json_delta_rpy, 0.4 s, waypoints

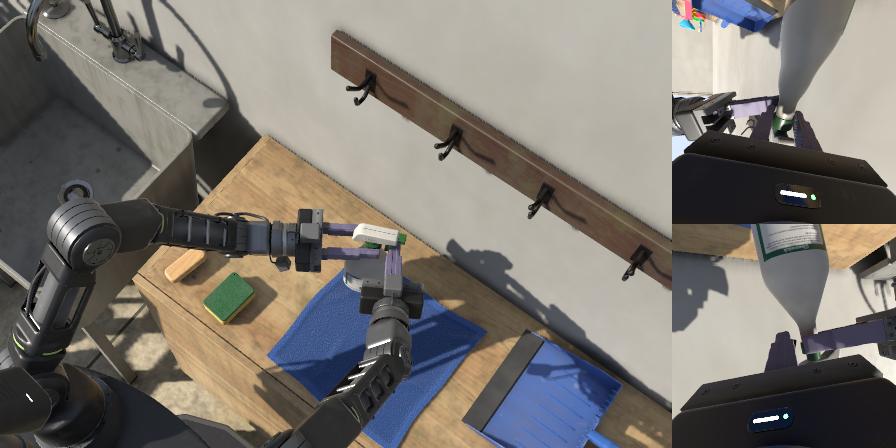R 653 -151 1056, 80 49 -35, -53 85 0, 0. L 637 -113 1067, 58 -82 0, 82 58 0, 32. Camera 56 -451 2614, 33 25 -91, 61 -79 1

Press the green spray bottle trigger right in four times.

{"right": {"position": {"x": 3.2, "y": -16.4, "z": 1.7}, "rotation": {"roll": 0.2, "pitch": -0.4, "yaw": 1.8}}, "left": {"position": {"x": -2.9, "y": -5.5, "z": 2.9}, "rotation": {"roll": -0.3, "pitch": 0.0, "yaw": -0.8}, "grip": 0.00}}
